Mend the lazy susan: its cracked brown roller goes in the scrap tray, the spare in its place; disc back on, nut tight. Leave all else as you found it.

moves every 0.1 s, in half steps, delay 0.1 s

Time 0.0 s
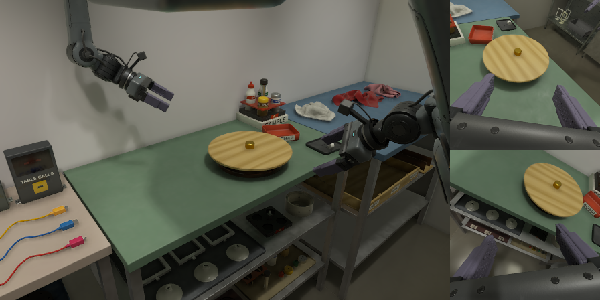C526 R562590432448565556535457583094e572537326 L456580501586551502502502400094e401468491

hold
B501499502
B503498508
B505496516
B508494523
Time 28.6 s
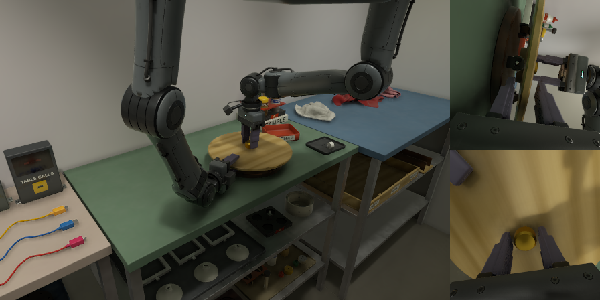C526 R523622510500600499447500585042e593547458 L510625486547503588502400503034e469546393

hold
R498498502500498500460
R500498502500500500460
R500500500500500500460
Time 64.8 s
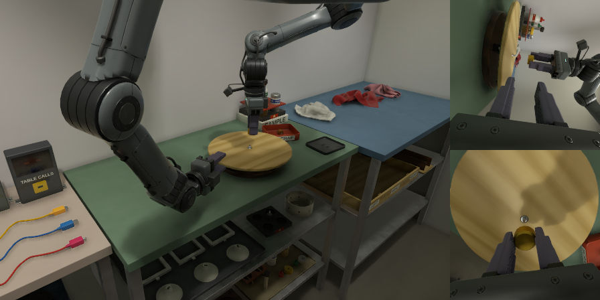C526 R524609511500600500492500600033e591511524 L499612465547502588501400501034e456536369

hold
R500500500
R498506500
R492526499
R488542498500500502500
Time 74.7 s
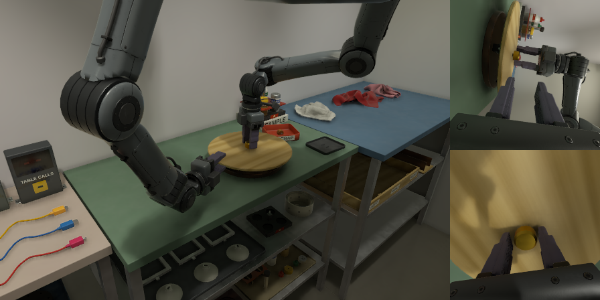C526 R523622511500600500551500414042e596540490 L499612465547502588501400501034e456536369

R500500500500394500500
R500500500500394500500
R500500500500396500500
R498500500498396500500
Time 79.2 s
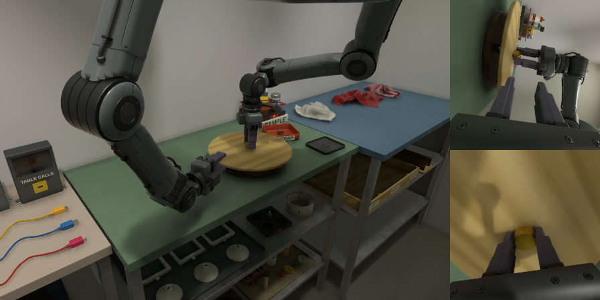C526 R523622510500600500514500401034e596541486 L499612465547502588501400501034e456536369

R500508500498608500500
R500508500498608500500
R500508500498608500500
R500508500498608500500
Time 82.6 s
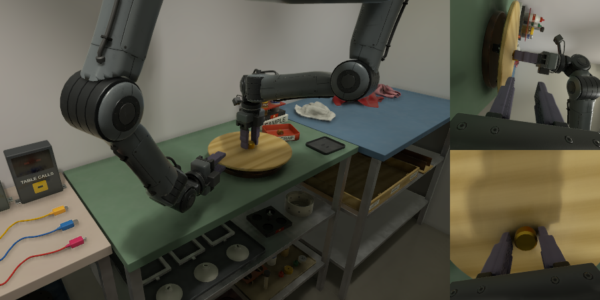C526 R523622510500600500568500574043e582546451 L499612465547502588501400501034e456536369

R500500500500396502500
R500500500500396502500
R500500500500396500500
R500498500500394500500
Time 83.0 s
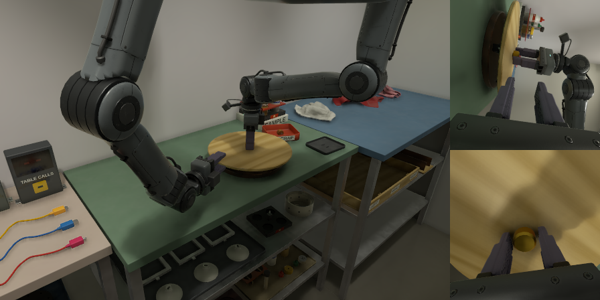C526 R523623510500600500496500600043e588547453 L499612465547502588501400501034e456536369

R500498500500396502500
R500500500500396502500
R500500500500396500500e515500522
R500500500500396500500
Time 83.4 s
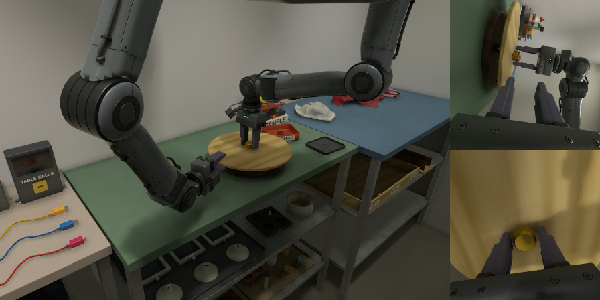C526 R523623510500600500424500565043e592547455 L499612465547502588501400501034e456536369

R500500500500396500500
R498500500498396500500
R500500500498396500500
R500500500500396502500
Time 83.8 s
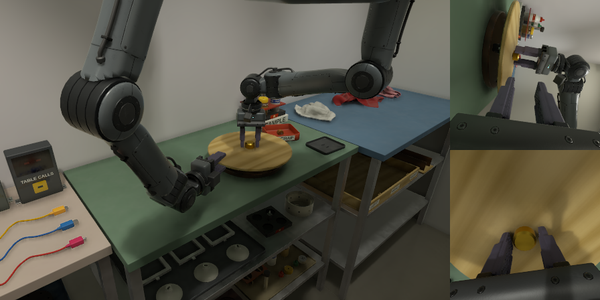C526 R523622510500600500401500490043e594547461 L499612465547502588501400501034e456536369

R500500500500394500500e503494545
R500500500500396500500
R500500502500396500500
R500502498498396500500
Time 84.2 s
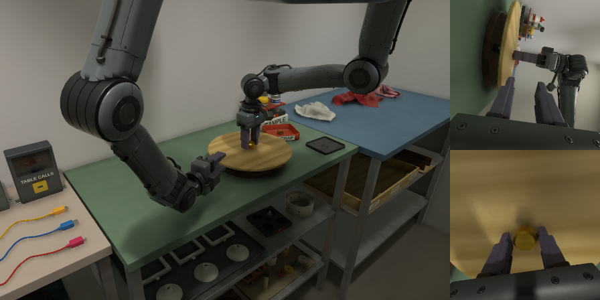C526 R523622511500600501439500420043e595546470 L499612465547502588501400501034e456536369

R498500500498396500500
R500500500500396500500
R500500500500396500500
R502500500500396500500
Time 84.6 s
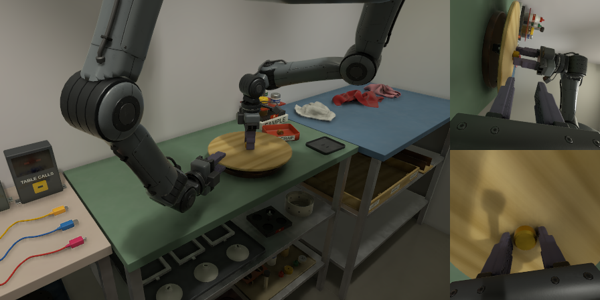C526 R523622510500600500516500401043e596542483 L499612465547502588501400501034e456536369

R500498500500396500500
R500500500498394500500
R498500500498396500500
R500498500500396500500
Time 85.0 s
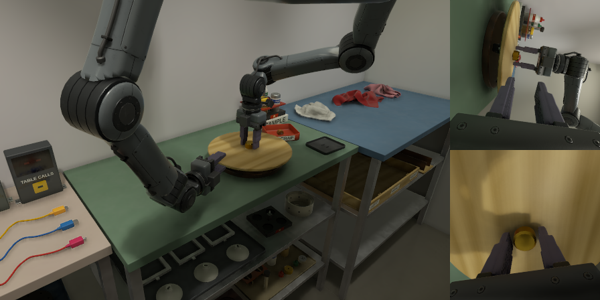C526 R523622510500600500583500445043e596536496 L499612465547502588501400501034e456536369

R500500500500396500500
R500500500500394500500
R500500500500394502500
R500500500500396502500
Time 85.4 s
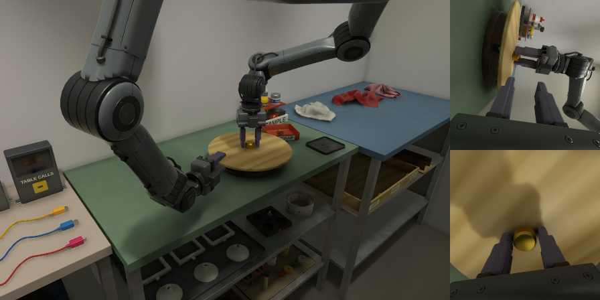C526 R523622510500600500597500522043e594530506 L499612465547502588501400501034e456536369

R500498500500396500500
R498498500500394500500
R498500500500394500500
R500500500500396500500
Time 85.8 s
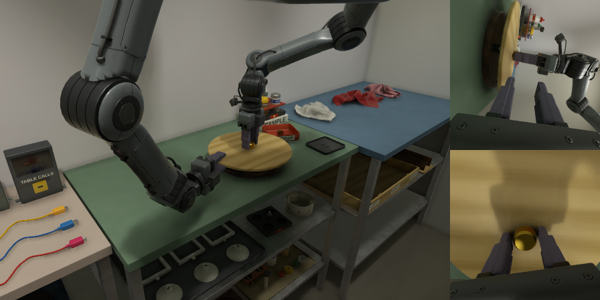C526 R523622510500600500550500586043e592524513 L499612465547502588501400501034e456536369

R500500500500396500500
R500500500500394500500
R500498500500396500500
R500498500500424500500e488482512
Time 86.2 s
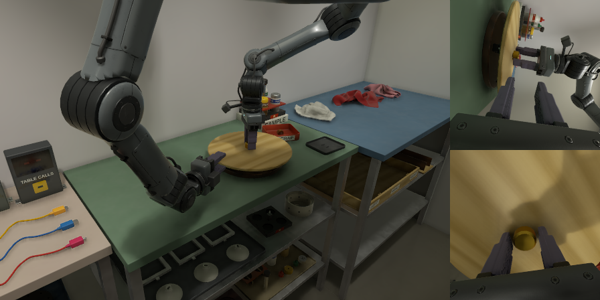C526 R523622510500600500472500596043e588517519 L499612465547502588501400501034e456536369

R500500500498466500500
hold
hold
R500500500500502500460
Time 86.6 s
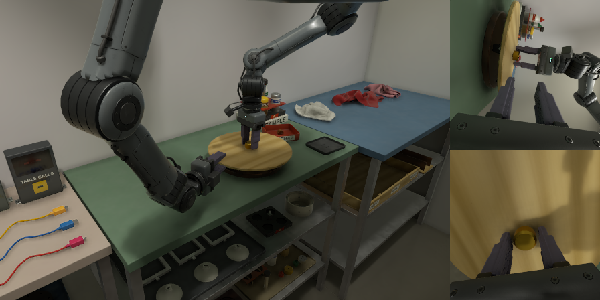C526 R523622510500600500441500580043e586515521 L499612465547502588501400501034e456536369

R500500500500500500460
R500500500500500500460
R500500500500500500460
hold
R500500500500526500500
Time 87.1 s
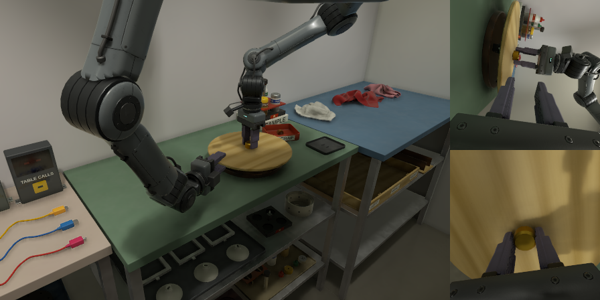C526 R523622510500600500441500580034e586515521 L499612465547502588501400501034e456536369

R500502500500566500500
R500502500500590500500
R500504500500596500500
R500504500500596500500
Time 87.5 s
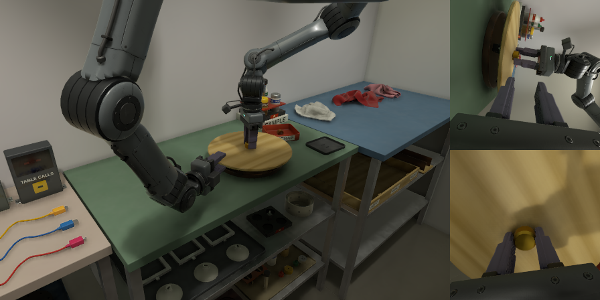C526 R523622510500600500479500598034e589518518 L499612465547502588501400501034e456536369

R500506500500596500500
R500506500500596500500
R500506500500596500500
R500506500500596500500
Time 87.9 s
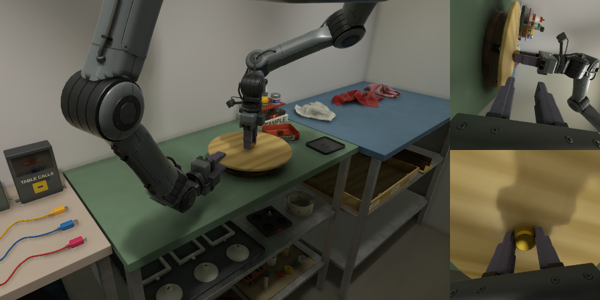C526 R523622510499600500550500586034e592524513 L499612465547502588501400501034e456536369

R500506502500598500500
R500506502498598500500
R500506502498596500500e506532460
R500506502500596500500
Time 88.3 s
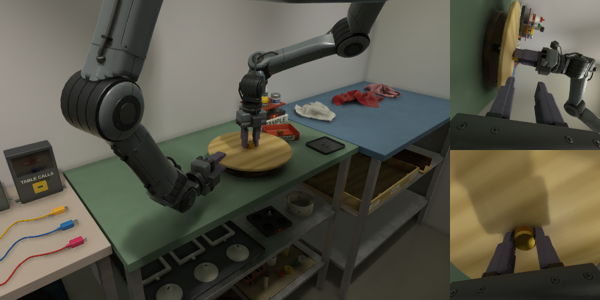C526 R523622510499600500596501530034e595529507 L499612465547502588501400501034e456536369

R500508502500598500500
R500508502500586500500
R500506502500566500500
R500506502500556500500
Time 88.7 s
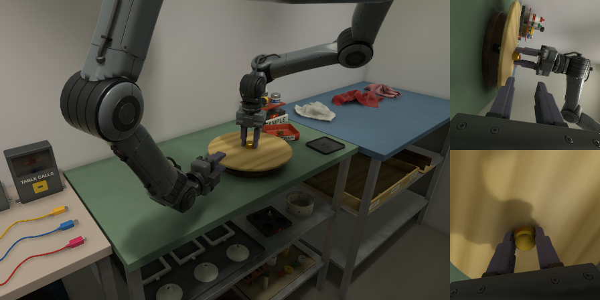C526 R523622510500600500592500461034e596535498 L499612465547502588501400501034e456536369

R500506502500554500500
R500506502500554500500
R500506502500552500500
R500506502500552500500
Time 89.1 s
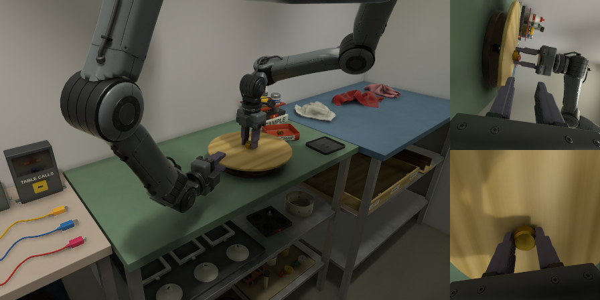C526 R523622510500600500568500427034e596538492 L499612465547502588501400501034e456536369

R500506500498554500500
R500506500498554500500
R500506500498552500500
R500506500498552500500
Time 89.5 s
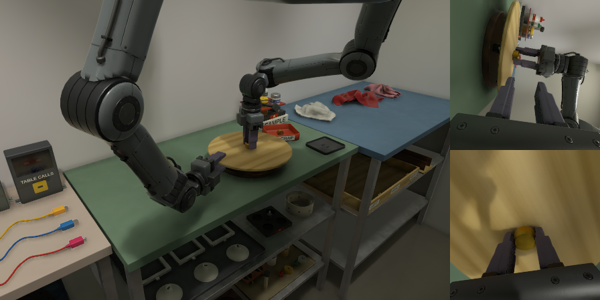C526 R523622510500600500533500406034e596541486 L499612465547502588501400501034e456536369

R500506500498554500500
R500506500498554500500
R500506500498552500500
R500506500498552500500
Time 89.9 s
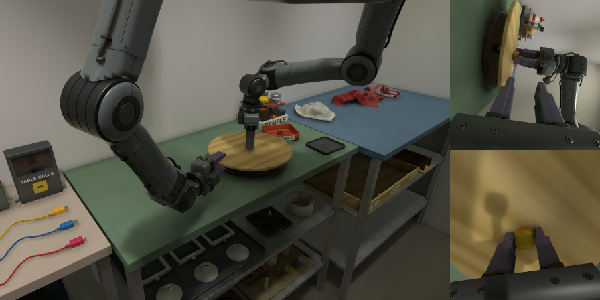C526 R523622510500600500493500400034e596543480 L499612465547502588501400501034e456536369

R500506500498554500500
R500506500498554500500
R500506500498552500500
R500506500498552500500
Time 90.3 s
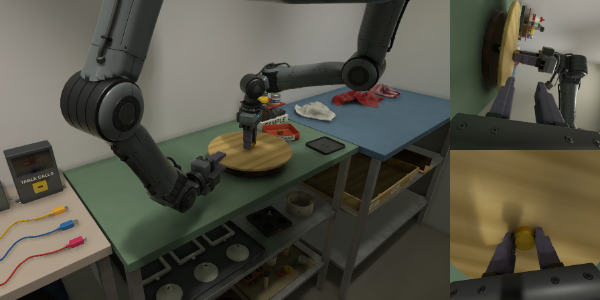C526 R523622510500600500454500411034e595545473 L499612465547502588501400501034e456536369

R500506500498552500500
R500506500498554502500
R500506500498554502500
R500506500498552500500
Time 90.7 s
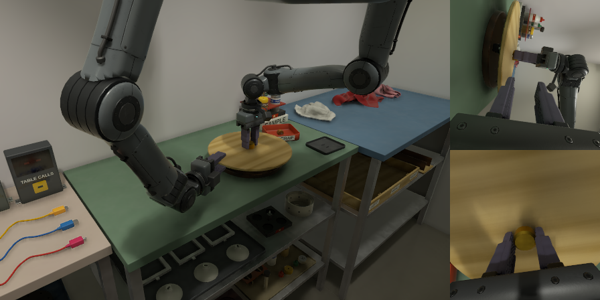C526 R523622510500600500423500436034e595546467 L499612465547502588501400501034e456536369

R500506500500552500500
R500506500500554502500
R500506500500554502500
R500506500500552502500
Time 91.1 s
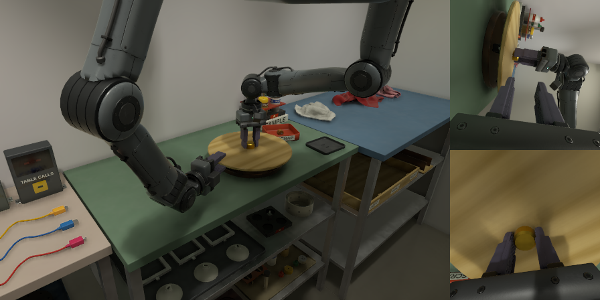C526 R523623510500600500404500472034e594547463 L499612465547502588501400501034e456536369

R500506500500552502500
R500506500500552502500
R500506500500554502500
R500506500500554502500
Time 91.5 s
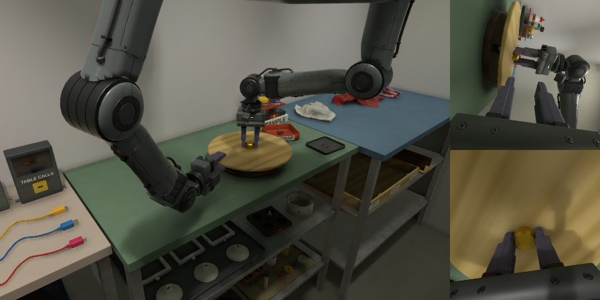C526 R523623510500600500401500512034e594547459 L499612465547502588501400501034e456536369

R500506500500552502500
R500506500500552502500
R500506500500554502500
R498506500500554500500
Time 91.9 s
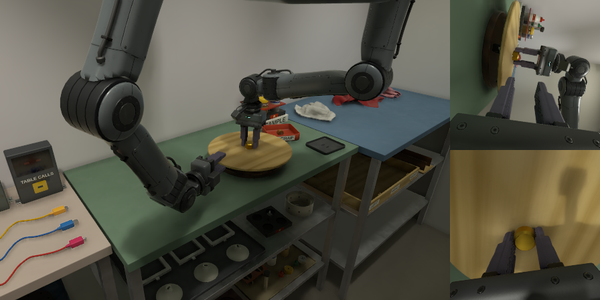C526 R523623510500600500413500550034e593547457 L499612465547502588501400501034e456536369

R498506500500554500500
R498506500500544502500
R498500500500492500500
hold
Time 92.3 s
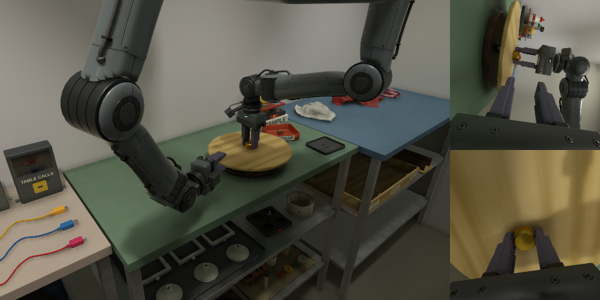C526 R523623510500600499438500578033e591547454 L499612465547502588501400501034e456536369

hold
hold
hold
R498502500500512500500
R498506500500524498500
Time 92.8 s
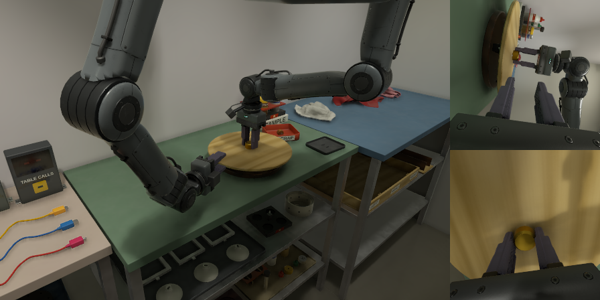C526 R523623510500600500430500571033e591547455 L499612465547502588501400501034e456536369

R498506500500526498500
R498506500500522500500
R500506500500514500500
hold
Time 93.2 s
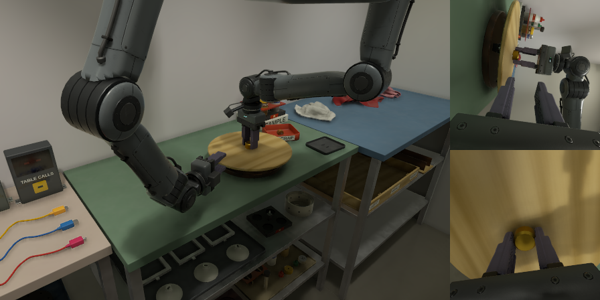C526 R523623510500600500441500580033e591547455 L499612465547502588501400501034e456536369

hold
R498500500500500500500
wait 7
R500500500500500500527
hold
hold
hold
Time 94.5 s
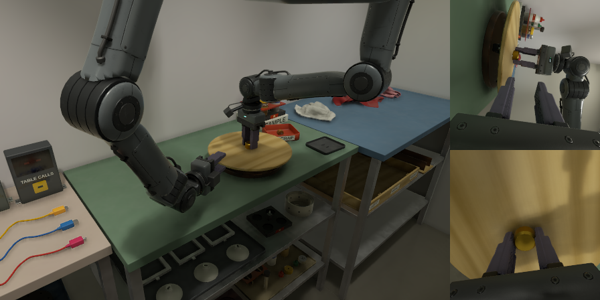C526 R523623510500600500441500581033e591547454 L499612465547502588501400501034e456536369

hold
R500500500
R500496500500502500500
R500478500500508500500
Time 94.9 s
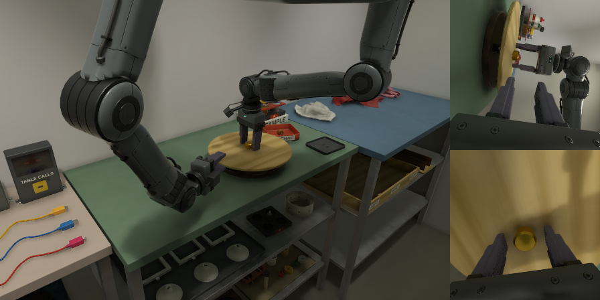C526 R523623510500600500441500581060e591547454 L499612465547502588501400501034e456536369

R502456498
R511434492505502507500
R525420482512500514500
R537422469515500520500
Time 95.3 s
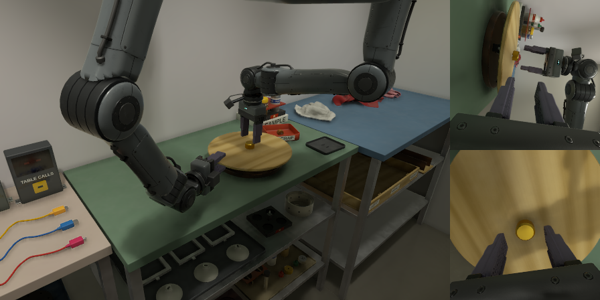C526 R524613510498600502444497583060e595547452 L499612466547502588501400501034e456536369

R539430467519500523500
R532448474515500518500
R521466483510500512500
R509484491
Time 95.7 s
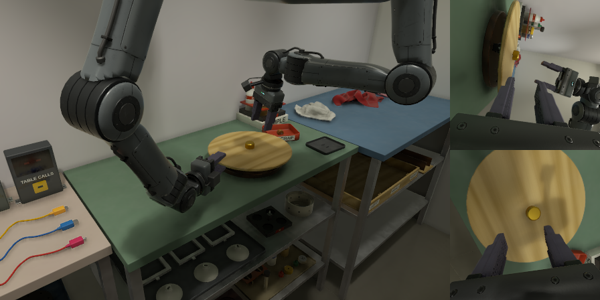C526 R532598503483598514446479582060e611544439 L499612465547502588501400501034e456536369

R505494497502500502500
hold
hold
hold
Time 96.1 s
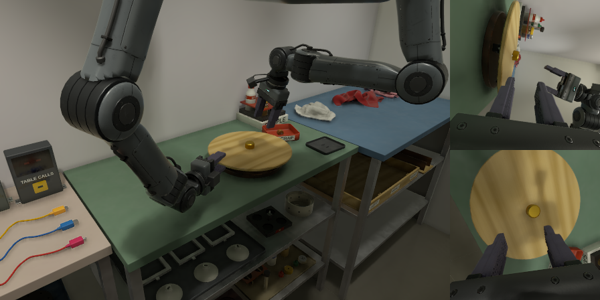C526 R533596502480597516447476581060e614543437 L499612465547502588501400501034e456536369

hold
hold
hold
hold
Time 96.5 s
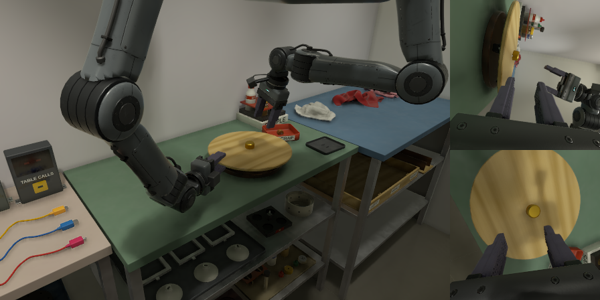C526 R533596502480597516447476581060e614543437 L499612465547502588501400501034e456536369

hold
hold
hold
hold
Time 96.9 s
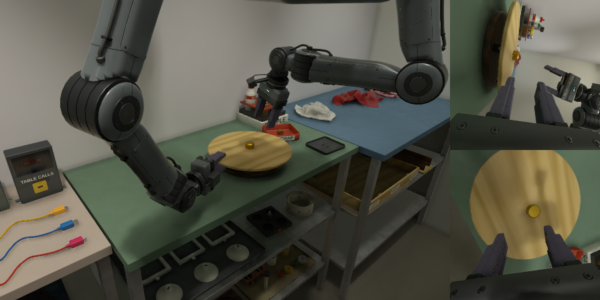C526 R533596502480597516447476581060e614543437 L499612465547502588501400501034e456536369

done
